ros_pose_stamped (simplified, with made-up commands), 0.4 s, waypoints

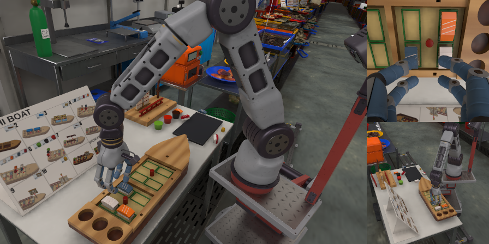R 705 -239 940, 1 3 -100, 94 35 1, 33, tips 18 -25 146, 18 24 147, -18 24 146, -18 -24 146. Base. Camera 956 265 1507, -62 -59 -52, -73 68 10
pose: {position: {x: 0.7045, y: -0.2392, z: 0.9399}, orientation: {x: -0.569, y: -0.823, z: -0.012, w: 0.005}}
gripper: {position: 0.0328}
thumb: {thumb_x: 0.0184, thumb_y: -0.0245, thumb_z: 0.1464}
index: {index_x: 0.0184, index_y: 0.0243, index_z: 0.1466}
middle: {middle_x: -0.0184, middle_y: 0.0245, middle_z: 0.1461}
ring: {ring_x: -0.0184, ring_y: -0.0242, ring_z: 0.1465}
base: {forward: 0.0000, left: 0.0000, turn_left: 0.000}

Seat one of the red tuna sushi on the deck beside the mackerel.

pose: {position: {x: 0.5566, y: -0.3128, z: 0.9390}, orientation: {x: -0.511, y: -0.858, z: -0.045, w: 0.042}}
gripper: {position: 0.0371}
thumb: {thumb_x: 0.0184, thumb_y: -0.0266, thumb_z: 0.1464}
index: {index_x: 0.0184, index_y: 0.0266, index_z: 0.1465}
middle: {middle_x: -0.0184, middle_y: 0.0271, middle_z: 0.1461}
ring: {ring_x: -0.0184, ring_y: -0.0274, ring_z: 0.1464}
